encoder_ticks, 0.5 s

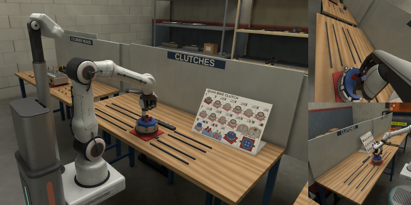R joints -6 -7 121 23 50 -77, 515 154 120, -1 0 -100, 67 74 -1, 12, tips 25 43 155, 25 91 157, 9 61 105, -14 57 93, -30 57 84. Torso joints 389. Base. Camera -380 -932 755, 62 69 -36, 75 -66 2
1979,1967,3428,2311,2616,1171,12,25,43,155,25,91,157,9,61,105,-14,57,93,-30,57,84,389,0,0,2048

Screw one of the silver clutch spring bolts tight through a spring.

2049,2121,3288,2328,2559,1231,7,25,45,155,25,88,157,9,62,105,-14,57,94,-30,56,85,389,0,0,2048
